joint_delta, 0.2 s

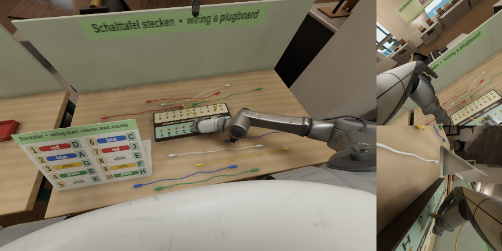R joints 24 59 -60 107 -119 7 104, 506 -136 862, 79 17 -59, -18 98 4, 0, tips 18 39 122, 19 60 123, 7 49 68, -11 46 60. L joints 117 32 -69 84 -98 95 -103, 552 -106 1361, 0 0 -100, -100 0 0, 73, tips 9 10 133, 16 -112 134, 6 -47 80, -11 -44 71. Torso joints 815. Base. Head -10 59. Camera 121 -15 1497, 50 -9 -86, -18 -98 0

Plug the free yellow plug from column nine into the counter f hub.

R506499484489504487496501t501522490i504481488r500499501 L500500500499500500499501t500500500i500500501m500499500r500500500 B500500500
